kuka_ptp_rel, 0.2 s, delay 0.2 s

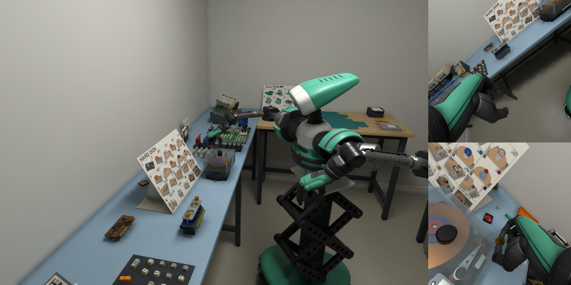R joints 125 101 -112 124 63 -70 47, 443 -421 107, 0 1 -100, 95 -32 -1, 7, tips 17 31 106, 18 62 108, 6 44 63, -10 41 57, -22 41 52. L joints 82 121 -55 124 124 -68 -24, 330 402 224, -1 0 -100, -87 50 1, 21, tips 15 -22 125, 15 -72 126, 7 -43 74, -10 -40 66, -21 -39 60. Torso joints 232. Base. Camera 834 1079 762, -24 -90 -37, -96 26 -2

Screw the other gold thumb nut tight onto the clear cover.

R: PTP_REL {A1 0.22, A2 -10.11, A3 -2.39, A4 -5.23, A5 3.80, A6 -13.88, A7 25.62}
R: GRIP(0.0)
L: PTP_REL {A1 -0.12, A2 0.07, A3 -0.33, A4 0.14, A5 -0.12, A6 0.31, A7 -0.10}
L: GRIP(20.6)
SET_torso({t1 1.8})
